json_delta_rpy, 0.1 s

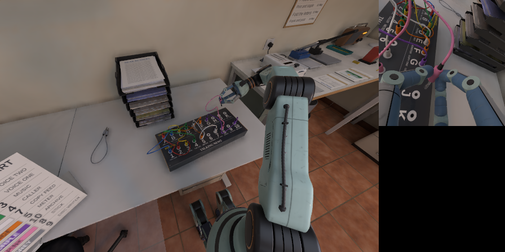R 525 -183 921, 11 87 -49, 99 -11 2, 6, tips 0 -23 146, 4 1 146, -6 1 148. Base. Camera 53 184 1394, 58 -21 -79, -34 -94 0

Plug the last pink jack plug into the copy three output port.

{"arm": {"position": {"x": 0.2, "y": 0.3, "z": -17.8}, "rotation": {"roll": 0.4, "pitch": 0.1, "yaw": -0.5}, "grip": 0.11, "thumb": {"thumb_x": 0.0, "thumb_y": -2.5, "thumb_z": 1.8}, "index": {"index_x": 1.9, "index_y": 1.0, "index_z": 2.9}, "middle": {"middle_x": -2.9, "middle_y": 1.9, "middle_z": 3.9}}}
